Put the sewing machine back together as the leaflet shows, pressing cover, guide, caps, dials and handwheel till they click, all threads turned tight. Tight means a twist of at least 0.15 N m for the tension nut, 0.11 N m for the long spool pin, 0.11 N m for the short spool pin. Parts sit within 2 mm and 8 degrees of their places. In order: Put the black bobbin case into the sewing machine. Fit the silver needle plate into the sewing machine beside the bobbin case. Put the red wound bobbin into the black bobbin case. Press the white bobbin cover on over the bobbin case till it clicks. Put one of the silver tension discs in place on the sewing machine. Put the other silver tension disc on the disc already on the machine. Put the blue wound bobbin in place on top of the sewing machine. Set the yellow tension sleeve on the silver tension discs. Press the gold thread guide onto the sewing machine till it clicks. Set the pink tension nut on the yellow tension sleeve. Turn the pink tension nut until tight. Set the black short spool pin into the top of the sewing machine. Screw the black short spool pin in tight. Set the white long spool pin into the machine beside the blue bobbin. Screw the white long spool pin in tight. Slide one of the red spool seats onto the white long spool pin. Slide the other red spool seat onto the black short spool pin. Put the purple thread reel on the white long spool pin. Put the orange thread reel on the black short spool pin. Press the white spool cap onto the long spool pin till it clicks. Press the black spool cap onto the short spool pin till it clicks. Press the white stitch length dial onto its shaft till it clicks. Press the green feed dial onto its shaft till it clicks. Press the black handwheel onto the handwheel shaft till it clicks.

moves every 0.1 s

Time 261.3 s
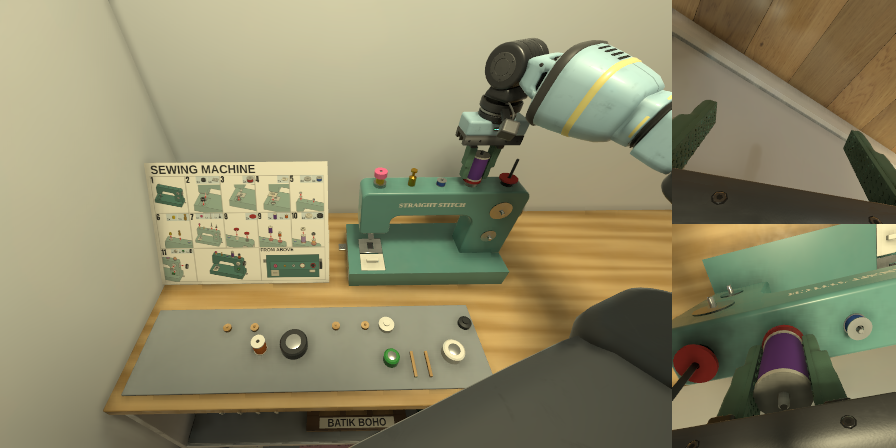C543 R574591383500600499400500497032e608544315 L423759188489599498539503408110e442629179 E478543

hold
hold
R500500500500500500511
hold
hold
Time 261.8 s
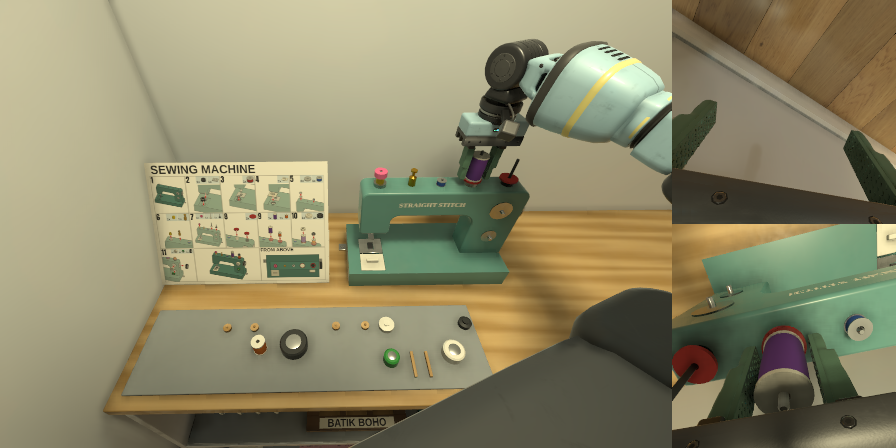C543 R574592383500600499400500497043e608545315 L423759188489599498539503408110e442629179 E478543

hold
R500497500
R500491500
R500483500
R499475500
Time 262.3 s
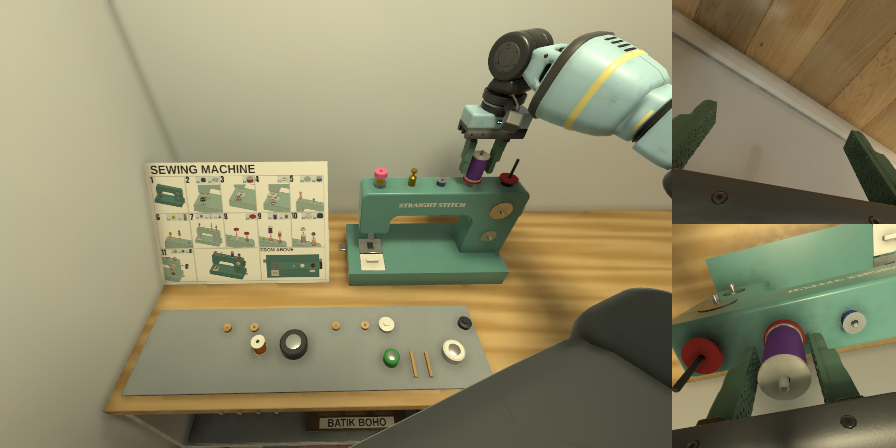C543 R574587383499600499400499497043e608543315 L423759188489599498539503408110e442629179 E478543

R499470500
R500469500
R497473497
R489482492e498490501
R476494485500500499497
